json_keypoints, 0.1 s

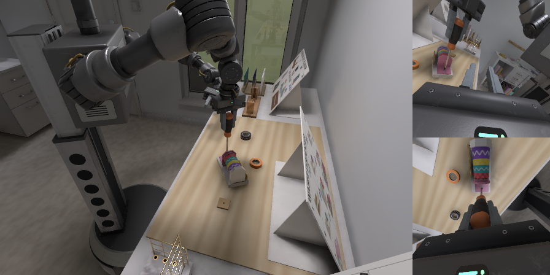R 490 -212 191, 1 1 -100, -97 -26 -1, 29. L 456 -43 184, -45 -89 -3, -87 43 25, 26. Base. Camera 295 -887 641, 13 80 -59, 98 -18 -2
{"right": {"points": [489.0, -212.7, 310.9, 513.7, -205.7, 191.2, 466.5, -218.5, 190.7]}, "left": {"points": [509.9, 64.0, 187.5, 435.8, -33.1, 189.8, 475.6, -52.9, 178.3]}, "base": [0.0, 0.0, 0.000]}

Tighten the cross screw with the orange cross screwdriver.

{"right": {"points": [489.2, -212.7, 304.8, 507.3, -208.1, 184.9, 473.2, -216.1, 184.6]}, "left": {"points": [509.9, 64.2, 187.6, 435.8, -32.9, 189.9, 475.6, -52.7, 178.4]}}
